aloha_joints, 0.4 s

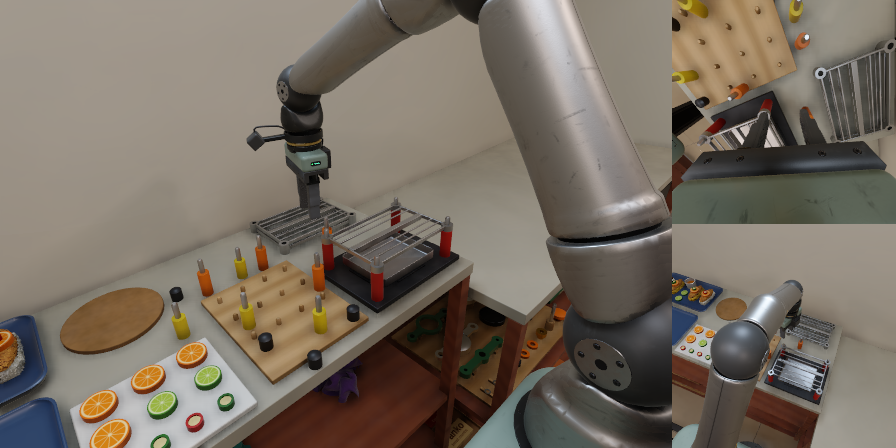R joints 9 26 11 93 -5 61 -70, 576 -10 137, 1 1 -100, 95 -30 0, 44. Torso joints 485. Base. Camera 0 391 471, 69 -55 -47, -65 -76 -5
[0.162, 0.461, 0.188, 1.616, -0.085, 1.068, -1.215, 0.40, 0.485, 0.000, 0.000, 0.000]

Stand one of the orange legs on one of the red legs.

[-0.004, 0.631, 0.160, 1.373, -0.097, 1.142, -0.907, 0.40, 0.485, 0.000, 0.000, 0.000]
